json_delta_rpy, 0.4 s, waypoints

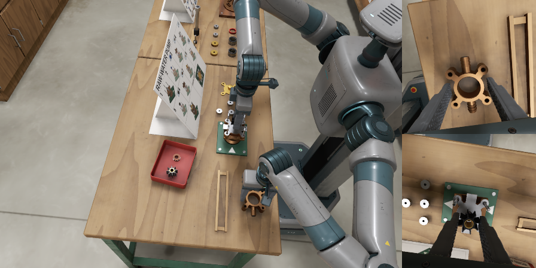R 465 121 122, 0 0 -100, 7 100 0, 38. L 404 378 30, 0 0 -100, 100 -6 0, 69. Base. Camera 633 735 944, -4 -56 -83, -100 -2 6

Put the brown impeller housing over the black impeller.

{"right": {"position": {"x": -0.1, "y": -0.5, "z": -25.2}, "grip": 0.22}, "left": {"position": {"x": 0.0, "y": 0.1, "z": -10.7}, "rotation": {"roll": 0.0, "pitch": -0.1, "yaw": 0.0}}, "base": {"forward": -0.1, "left": -0.1, "turn_left": 0.0}}
